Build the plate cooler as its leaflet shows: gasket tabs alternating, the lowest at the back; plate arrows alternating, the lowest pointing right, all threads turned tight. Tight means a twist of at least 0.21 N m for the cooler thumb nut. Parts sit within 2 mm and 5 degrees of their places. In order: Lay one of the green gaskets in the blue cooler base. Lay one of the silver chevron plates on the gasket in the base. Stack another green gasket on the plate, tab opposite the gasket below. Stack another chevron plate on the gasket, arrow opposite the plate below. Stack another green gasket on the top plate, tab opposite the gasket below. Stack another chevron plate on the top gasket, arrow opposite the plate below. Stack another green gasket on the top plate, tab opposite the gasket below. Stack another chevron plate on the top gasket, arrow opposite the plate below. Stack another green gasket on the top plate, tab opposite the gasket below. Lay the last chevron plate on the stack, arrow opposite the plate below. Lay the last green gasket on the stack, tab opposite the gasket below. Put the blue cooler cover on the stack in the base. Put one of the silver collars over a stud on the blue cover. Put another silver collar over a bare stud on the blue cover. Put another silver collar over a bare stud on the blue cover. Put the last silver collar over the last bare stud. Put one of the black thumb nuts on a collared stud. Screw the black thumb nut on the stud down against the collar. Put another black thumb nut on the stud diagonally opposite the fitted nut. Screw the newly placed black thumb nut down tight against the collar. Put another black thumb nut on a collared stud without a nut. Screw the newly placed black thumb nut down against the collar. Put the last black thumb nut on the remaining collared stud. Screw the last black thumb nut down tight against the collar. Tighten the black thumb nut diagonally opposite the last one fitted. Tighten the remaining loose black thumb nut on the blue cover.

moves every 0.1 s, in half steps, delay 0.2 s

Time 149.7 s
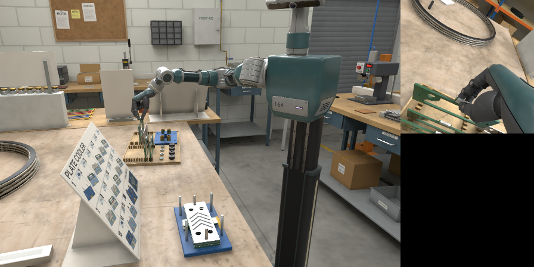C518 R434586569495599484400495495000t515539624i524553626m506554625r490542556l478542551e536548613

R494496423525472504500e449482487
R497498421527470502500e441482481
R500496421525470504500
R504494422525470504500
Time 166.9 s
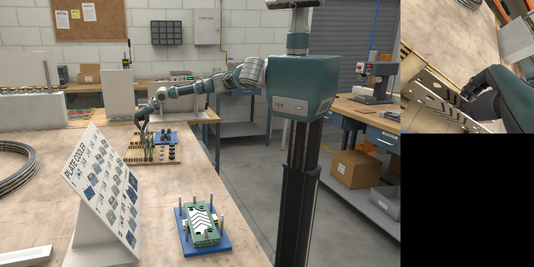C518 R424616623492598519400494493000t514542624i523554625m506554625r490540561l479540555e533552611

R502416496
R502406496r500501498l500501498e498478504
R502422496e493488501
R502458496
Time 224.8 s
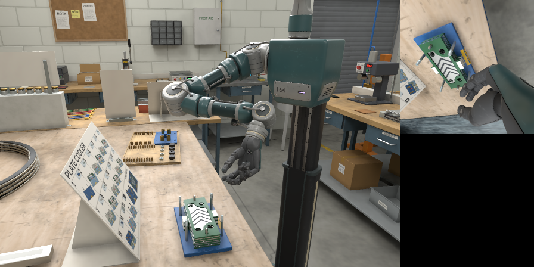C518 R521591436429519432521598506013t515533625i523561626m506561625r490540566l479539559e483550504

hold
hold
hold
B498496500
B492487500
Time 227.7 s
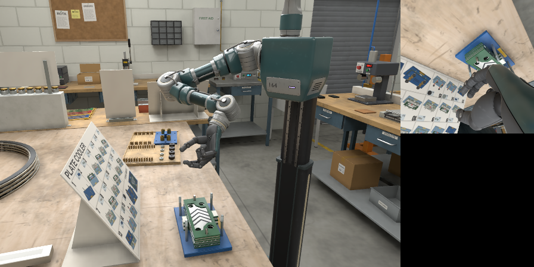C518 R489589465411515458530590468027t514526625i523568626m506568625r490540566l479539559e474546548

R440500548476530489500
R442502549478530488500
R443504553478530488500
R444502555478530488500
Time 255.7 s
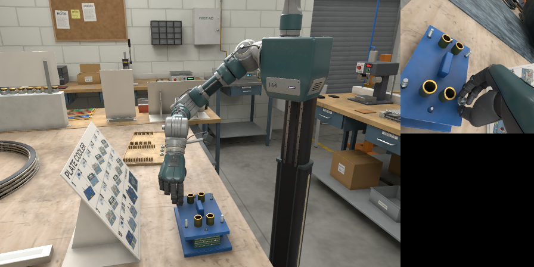C518 R486617443498600502496501400009t515533625i524560626m506554625r490541561l478541555e487569548

hold
Rt500502499i500497499m500499500
Rt500501500i500500501m500501500
Rt500499500i500501500m500502500
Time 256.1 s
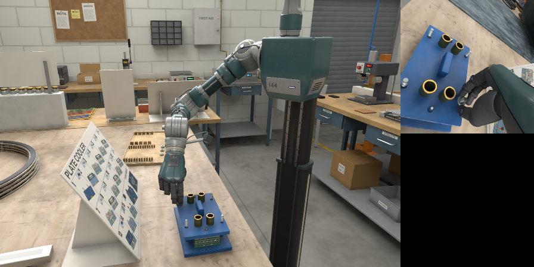C518 R486617443498600502496501400009t515533625i524560626m506553625r490541561l478541555e487569548

Rt500498500i499501500m500503500
Rt500497500i499502499m500503500
Rt500497500i500503499m500504500
Rt500494500i500507499m500510500r500500502l500500501
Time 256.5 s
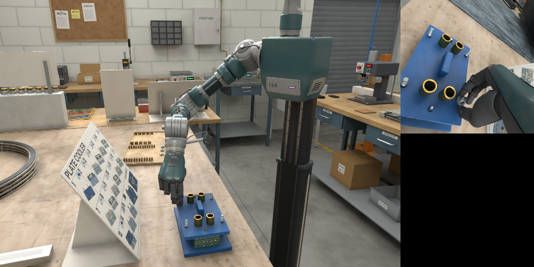C518 R486617443498600502496501400012t515531625i524562627m506555625r490541561l478541555e487569548

Rt500497500i500505499r500499503l500500502
Ri500502500m500507501r500499504
Rr500500502l500500502
R503480503i500499500m500501500r500500502
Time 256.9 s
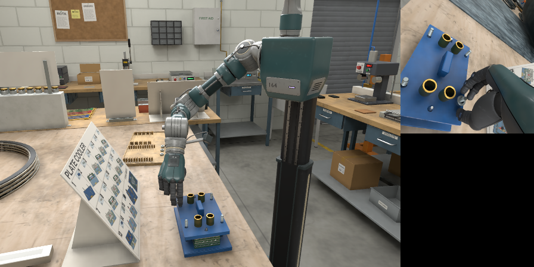C518 R486617443498600502496502400025t515527625i524568625m506565625r491540563l478540557e487569548

R503444509500498500500l501499502
R496434531500494500500t500499500i500501500m500502500
R488454563500486500500i500501500
R480482593500482500500
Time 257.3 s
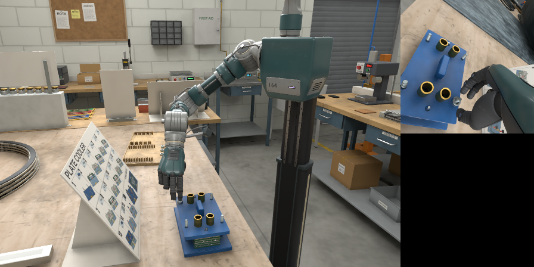C518 R485610444497600501497501400025t515527625i524567625m506566625r491540565l479540559e486568549

R478494605500480500500
R478498608500480500500
R478498608500480500500
R477498607501482499500
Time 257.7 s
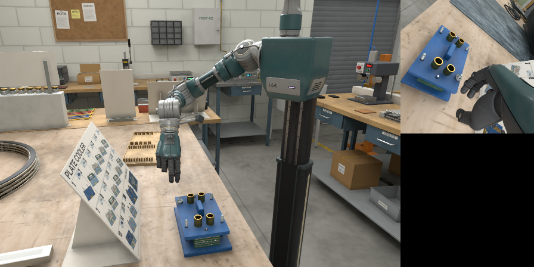C518 R481606463497600501510501400027t515526625i524568626m506568626r491540566l479540559e483560565

R477498607501482499500
R475500608500482500500
R477502610500482500500
R477504610500482500500
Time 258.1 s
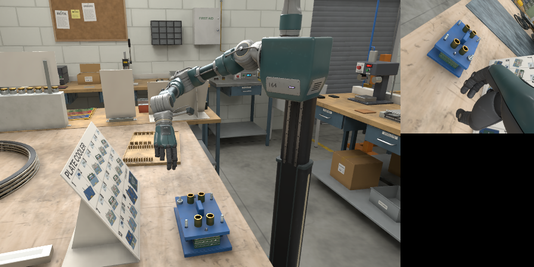C518 R476606486498600501523501403027t515526625i524568626m506568626r491540566l479540559e484547585

R477506610500482500500
R475508608500482500500
R478510608501482499500
R477512607501482499500
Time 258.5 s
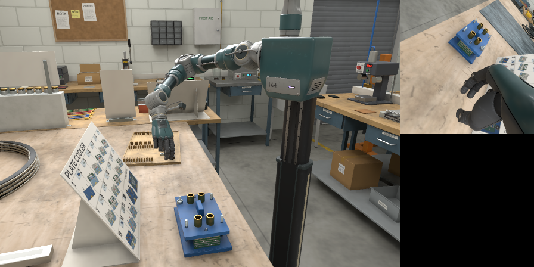C518 R471606509498600500535501406027t515526625i524568626m506568626r491540566l479540559e488530599

R477516607500482500500
R478520608501482501500
R478522608501480501500
R478526605500480500500
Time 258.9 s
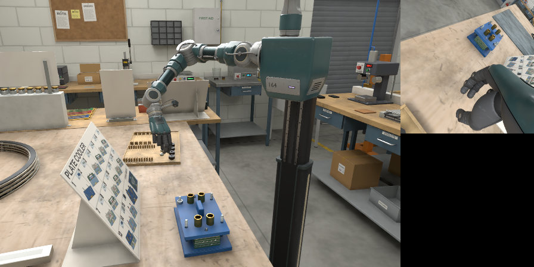C518 R465610535499600500548500412027t515526625i524568626m506568626r491540566l479540559e491513605

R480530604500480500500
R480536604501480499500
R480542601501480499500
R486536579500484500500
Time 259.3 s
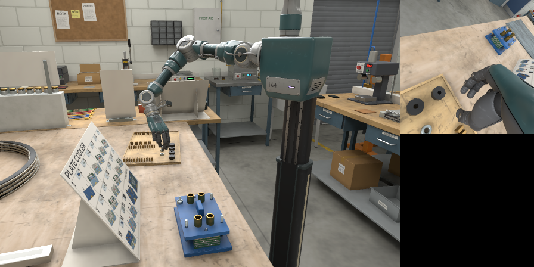C518 R460615554500600499559500419027t515526625i524568626m506568626r491540566l479540559e491510605

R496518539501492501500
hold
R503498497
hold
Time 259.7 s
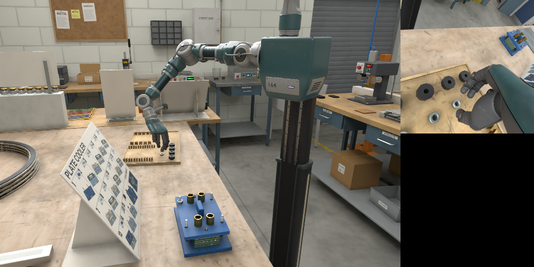C518 R457621567500600499565499424027t515526625i524568626m506568626r491540566l479540559e491515605

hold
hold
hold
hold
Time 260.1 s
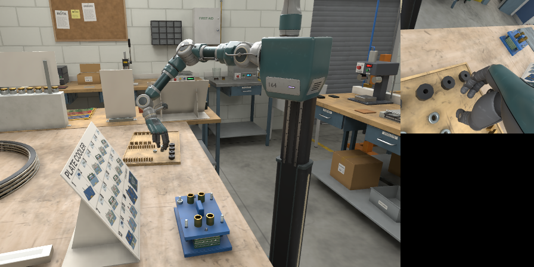C518 R457621567500600500565500424027t515526625i524568626m506568626r491540566l479540559e491515605

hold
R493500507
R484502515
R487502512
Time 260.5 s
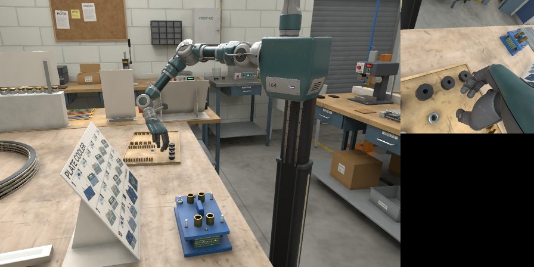C518 R457621567500600500565500424027t515526625i524568626m506568626r491540566l479540559e491515605

hold
hold
hold
hold
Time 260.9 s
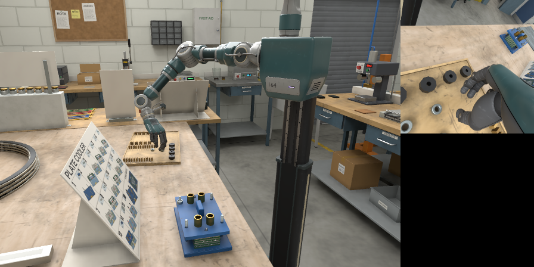C518 R455621569500600500565500424027t515526625i524568626m506568626r491540566l479540559e491517605

R482490522
R460484545
R449494559
R454510554
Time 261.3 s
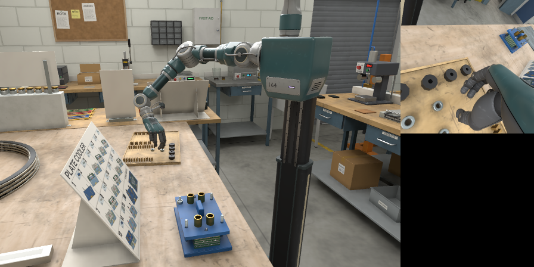C518 R452620572500600500565500424027t515526625i524568626m506568626r491540566l479540559e491517604

R473512533
R493504512
hold
hold
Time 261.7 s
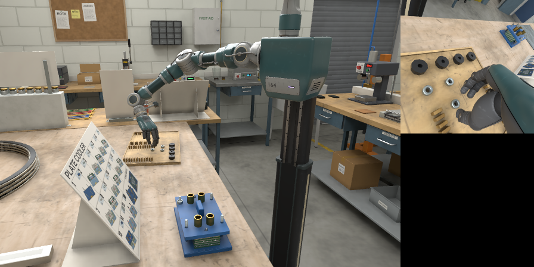C518 R443621581500600500565499424027t515526625i524568626m506568626r491540566l479540559e490526603

hold
hold
R504516499
R506530500
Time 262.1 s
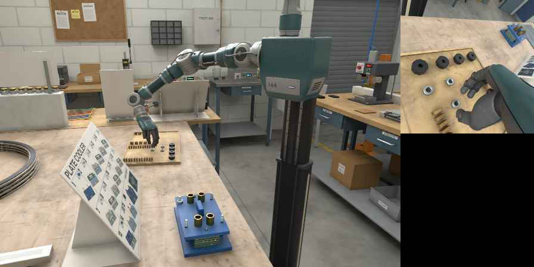C518 R444621581500600500565500424027t515526625i524568626m506568626r491540566l479540559e490526603

R506534500
R503524500
R504514499
hold
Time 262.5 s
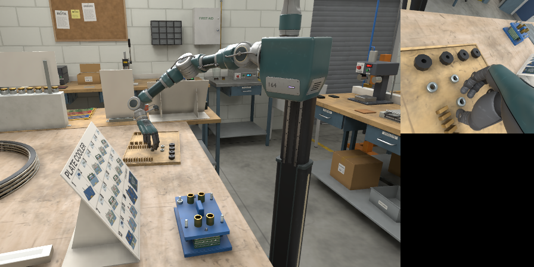C518 R444627581500600500565500424027t515526625i524568626m506568626r491540566l479540559e490530602

hold
Rt500504500i500497500m500497500
Rt500506500i500494500m500495500
Rt500506500m500494500
Rt500505500i500494500m500494500
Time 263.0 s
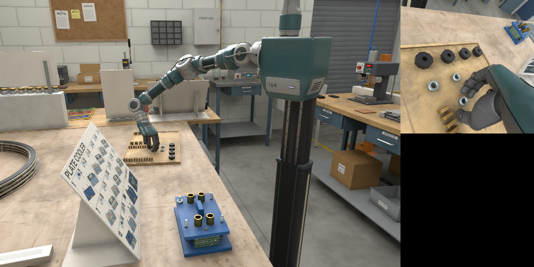C518 R444628581500600500565500424026t515526625i524567626m506568626r491540566l479540559e490532601

Rt500505500i500494500m500494500
Rt500505500i500494500m500494500
Rt500501499i499499499m500497499
Rt501506498i499497499
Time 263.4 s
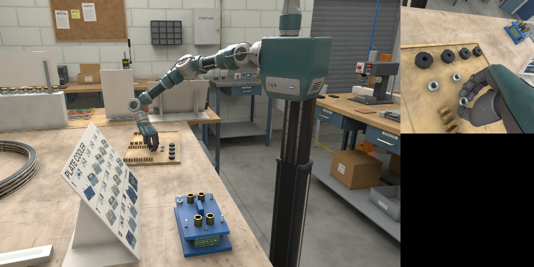C518 R444628581500600500565500424013t515532625i524560626m506560626r491540566l479540559e490532601

R504498499r499501498l500500498
R504488499r500500497
R504474499l500500497
R503448500t500505499r500500497
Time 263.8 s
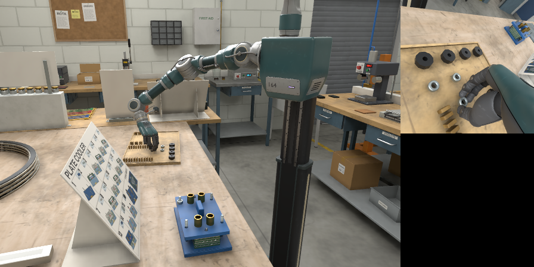C518 R444628581500600500565500424011t515533625i524559626m506559626r490540565l479540559e490532601

R503432500
R504448502
hold
hold
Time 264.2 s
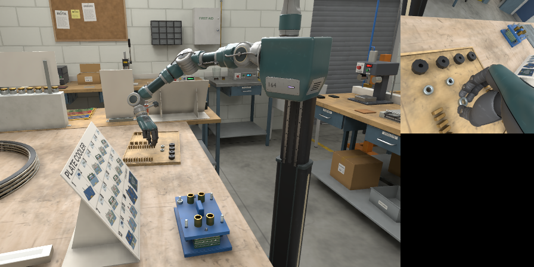C518 R444619581500600500565500424011t515533625i524559626m506559626r490540562l479540556e490524603

hold
R504498499
R507496493
R524490461500502500500
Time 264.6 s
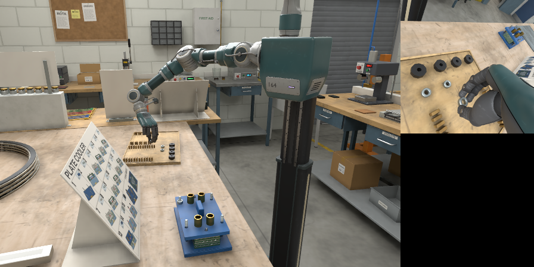C518 R444617581500600500565500424011t515533625i524559626m506559626r490540561l479540556e490522604

R541484424500504500500
R553480404500506500500
R554480400500506500500
R553482401500506500500
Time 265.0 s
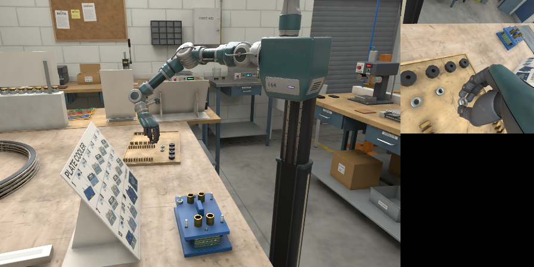C518 R448615573500600500564500423011t515533625i524559626m506559626r490540561l479540556e490517604

R553484401499506501500
R553484401499506501500
R553486401499506501500
R553486401499506499500
